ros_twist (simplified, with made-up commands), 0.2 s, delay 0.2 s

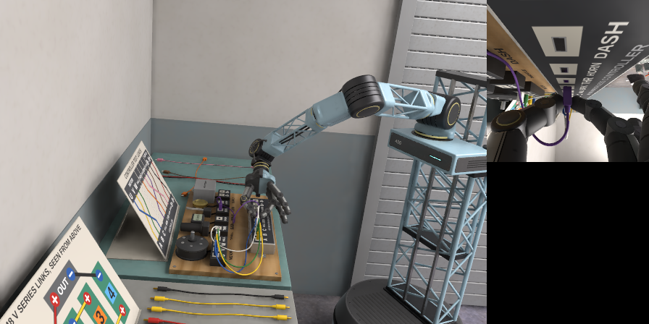R 824 18 906, 36 74 -57, -89 45 2, 5, tips 0 -16 175, 30 98 174, 0 12 177, -30 103 172. Base. Camera 1527 1372 1612, -40 -86 -32, -92 39 8

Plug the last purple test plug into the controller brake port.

twist: {linear: {x: 0.003, y: -0.003, z: 0.019}, angular: {x: 0.00, y: 0.00, z: 0.00}}
gripper: {position: 0.000}
thumb: {thumb_x: 0.000, thumb_y: 0.000, thumb_z: 0.000}
index: {index_x: 0.000, index_y: 0.000, index_z: 0.000}
middle: {middle_x: 0.000, middle_y: 0.000, middle_z: 0.000}
ring: {ring_x: 0.000, ring_y: -0.014, ring_z: 0.003}
cmd_vel: {linear: {x: 0.000, y: 0.000}, angular: {z: 0.00}}
